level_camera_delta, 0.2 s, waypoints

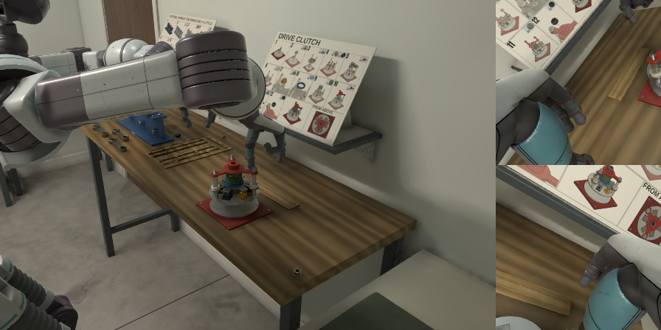R 57 534 1175, 1 100 -1, 89 -1 45, 51, tips 25 8 153, 21 104 155, 9 54 93. L -175 496 1413, 0 100 1, -100 0 -9, 44, tips 22 -26 153, 33 -90 155, 9 -90 155. Base. Camera 702, 0 42 91, 100 0 0

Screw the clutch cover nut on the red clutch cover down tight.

R512501495500500500492t495508500i500500500m500500500 L501500499500500500501t500500500i500501500m500500500 B500500500
